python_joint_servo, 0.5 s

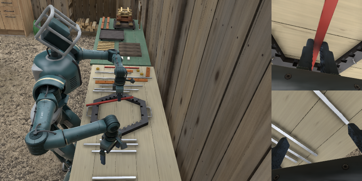R joints 94 88 -92 110 -89 93 -124, 365 -444 141, -1 0 -100, -56 -83 1, 110. L joints 82 17 -80 102 84 -99 85, 402 6 132, 0 0 -100, 1 -100 0, 14. Torso joints 377. Base. Camera 391 -1133 1037, 8 80 -59, 100 -5 7
right.servo_j([1.649, 1.530, -1.598, 1.915, -1.546, 1.629, -2.164])
right.gripper.move(0.110)
left.servo_j([1.438, 0.288, -1.398, 1.772, 1.473, -1.730, 1.476])
left.gripper.move(0.014)
torso.move(0.377)
base.move(0.000, 0.000, 0.000)

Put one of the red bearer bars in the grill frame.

right.servo_j([1.649, 1.531, -1.598, 1.916, -1.546, 1.628, -2.164])
left.servo_j([1.449, 0.143, -1.407, 1.633, 1.465, -1.720, 1.483])
left.gripper.move(0.000)
